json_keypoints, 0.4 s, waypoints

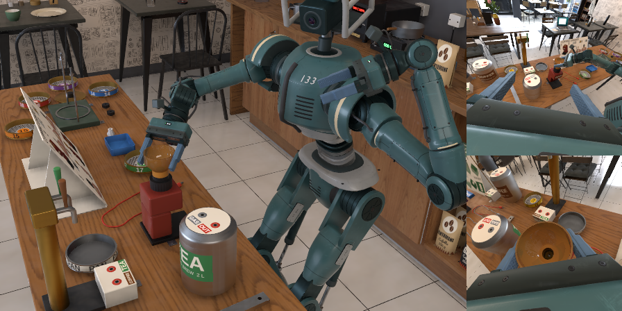R 554 7 233, 62 53 -58, 65 -76 -1, 82. L 265 314 499, 77 -48 -42, -56 -82 -10, 110. Base. Camera 961 1169 934, -42 -77 -49, -88 47 1
{"right": {"points": [479.6, -56.2, 302.7, 520.9, 46.4, 233.6, 586.8, -31.6, 232.6]}, "left": {"points": [172.6, 371.4, 549.1, 228.8, 260.9, 492.0, 301.7, 367.6, 505.2]}, "base": [0.0, 0.0, 0.000]}

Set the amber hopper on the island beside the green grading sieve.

{"right": {"points": [479.5, -56.4, 332.5, 523.5, 43.0, 263.2, 584.1, -28.9, 262.4]}, "left": {"points": [172.7, 371.2, 549.1, 228.9, 260.7, 492.0, 301.9, 367.5, 505.2]}, "base": [0.0, -0.2, 0.000]}
